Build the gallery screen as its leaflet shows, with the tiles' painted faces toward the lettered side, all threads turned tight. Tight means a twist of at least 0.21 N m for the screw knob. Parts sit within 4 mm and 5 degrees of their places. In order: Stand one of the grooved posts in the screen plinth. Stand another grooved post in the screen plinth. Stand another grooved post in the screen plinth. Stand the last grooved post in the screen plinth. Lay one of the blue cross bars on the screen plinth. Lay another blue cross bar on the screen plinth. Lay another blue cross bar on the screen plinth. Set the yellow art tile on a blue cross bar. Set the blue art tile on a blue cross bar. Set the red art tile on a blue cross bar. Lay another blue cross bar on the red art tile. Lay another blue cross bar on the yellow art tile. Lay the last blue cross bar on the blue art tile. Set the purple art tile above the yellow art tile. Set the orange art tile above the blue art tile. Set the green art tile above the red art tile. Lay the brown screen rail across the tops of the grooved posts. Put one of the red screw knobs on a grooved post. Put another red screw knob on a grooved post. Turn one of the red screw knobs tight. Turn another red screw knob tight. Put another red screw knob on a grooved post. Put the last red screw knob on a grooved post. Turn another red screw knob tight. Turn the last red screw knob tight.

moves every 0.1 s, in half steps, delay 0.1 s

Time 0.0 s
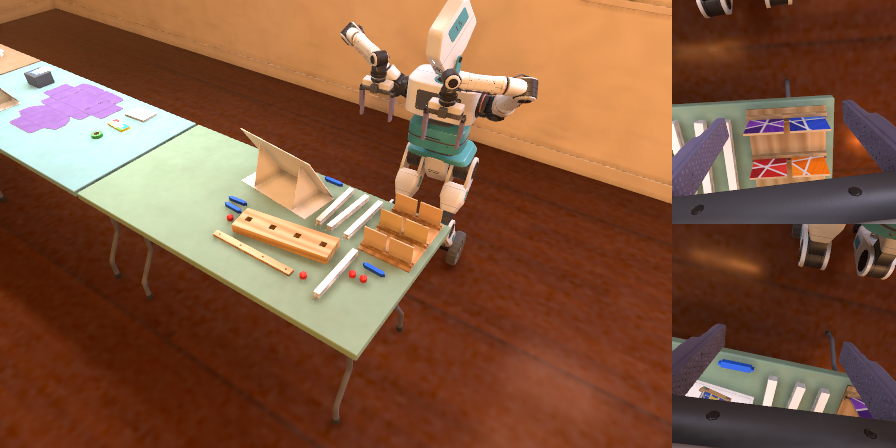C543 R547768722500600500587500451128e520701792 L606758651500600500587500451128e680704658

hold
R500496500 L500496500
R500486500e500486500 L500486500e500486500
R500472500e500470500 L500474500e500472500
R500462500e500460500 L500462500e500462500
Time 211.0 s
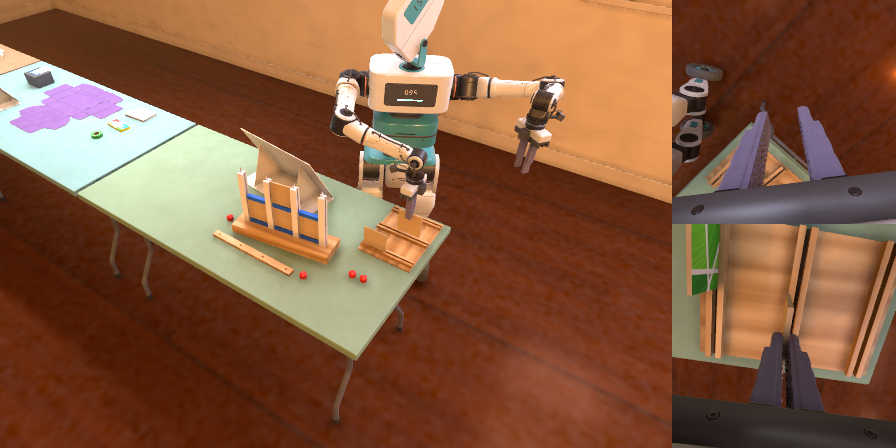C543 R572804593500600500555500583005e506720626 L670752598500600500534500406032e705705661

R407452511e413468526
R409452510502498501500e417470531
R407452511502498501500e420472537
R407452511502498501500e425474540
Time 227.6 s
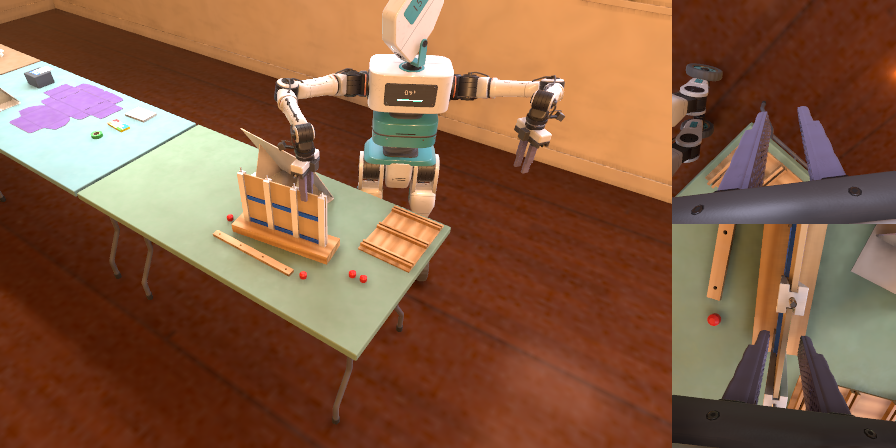C543 R476776585500600501543499590040e456707657 L670752598500600500534500406032e705705661

hold
R500494500
R500482500
R500460500
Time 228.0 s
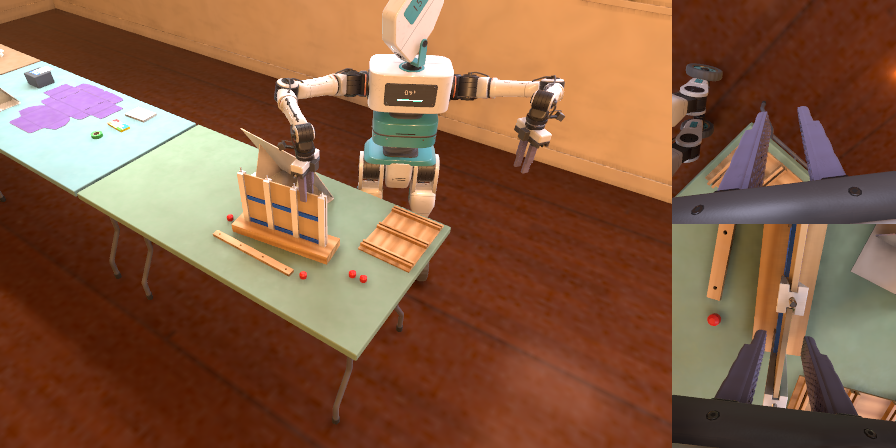C543 R476775585500600501543499590040e456707657 L670752598500600500534500406032e705705661

R502438501
R502422501
R500418500
R500430500e512468497
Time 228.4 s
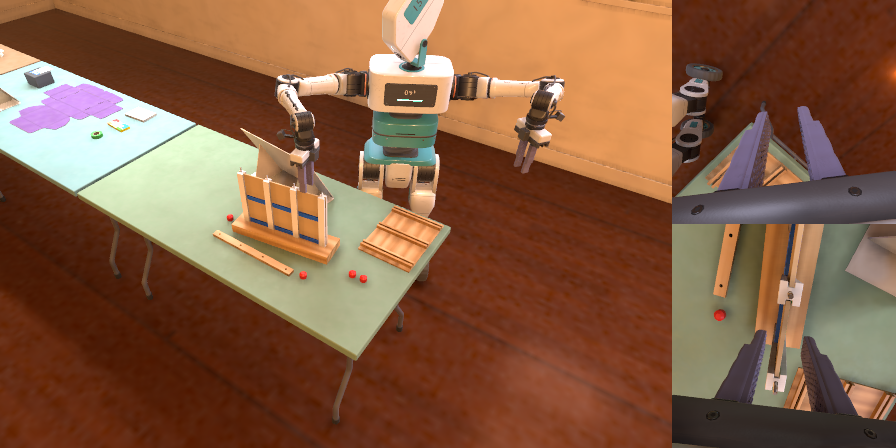C543 R476763585500600500543500590040e457703657 L670752598500600500534500406032e705705661

R500454500
R500476500
hold
hold
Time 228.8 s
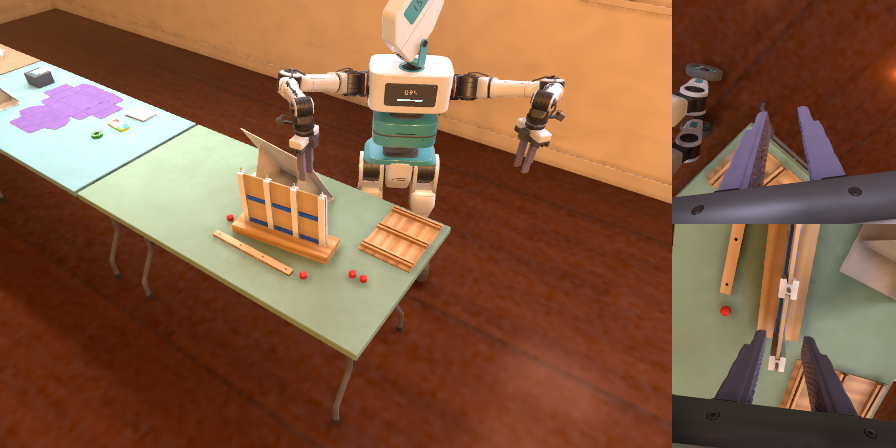C543 R476751585500600501543499590040e459698657 L670752598500600500534500406032e705705661

R500500500
hold
B500500502
B499500507
B497500514
B496500522
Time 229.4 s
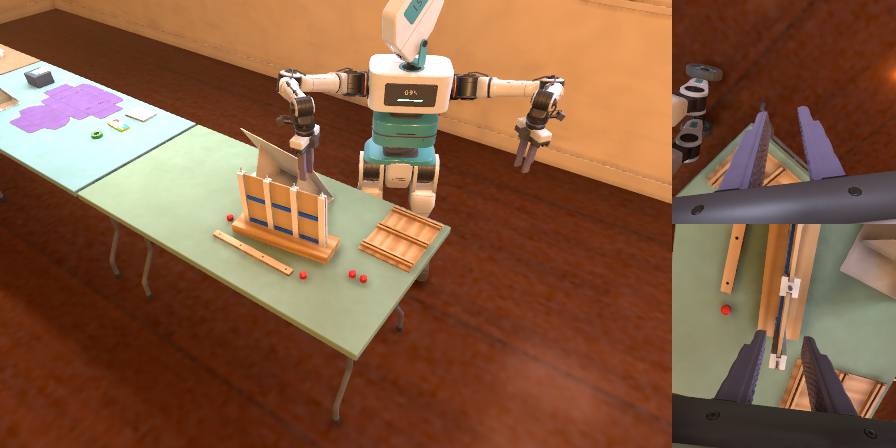C543 R477751584500600501542499591040e459698656 L671752599500600500534500406032e706705662

L502500501 B494500530
R501500498 L502500501 B493500537
R503500500 B492500544
R503500500 L501500501 B491499550
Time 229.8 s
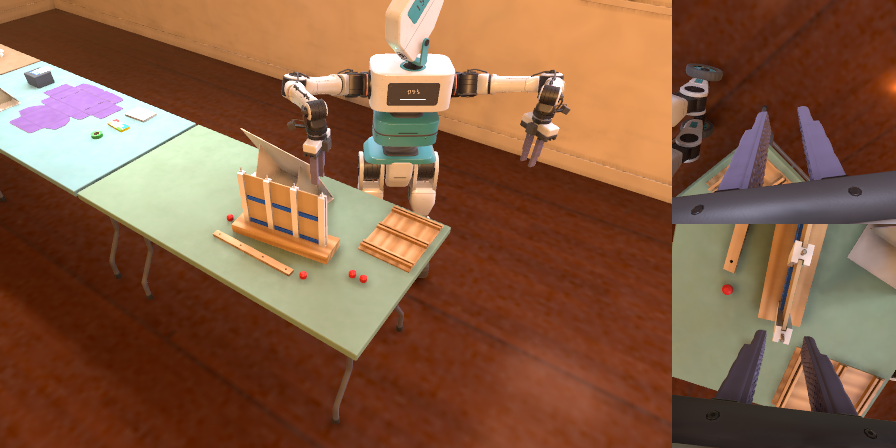C543 R489751578500600501534499594040e465698648 L681752610500600500543500409032e710705676

B489499556
B488499561
B488499566
R502498499 L501500502 B488499571
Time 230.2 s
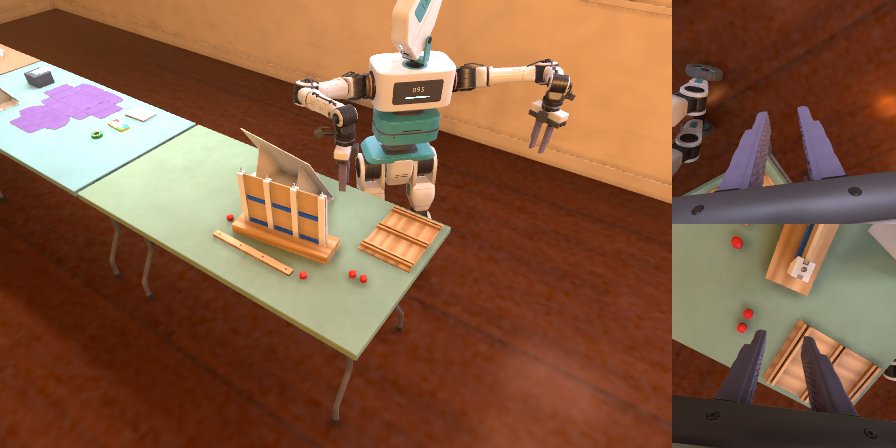C543 R513751570500600501517499599040e477698634 L697752633500600500557500418032e714705704

R502500499 B487499574
B486499577
B485499579
B485499581
